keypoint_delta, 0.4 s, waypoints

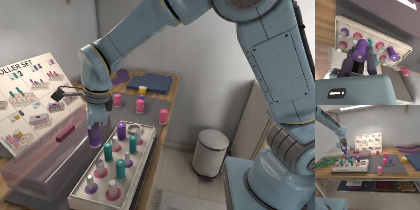R -161 325 422, -16 98 -6, -37 0 93, 31. Base. Camera 523, 4 50 87, 100 -7 0

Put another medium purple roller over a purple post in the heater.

R504508423495501524512501466
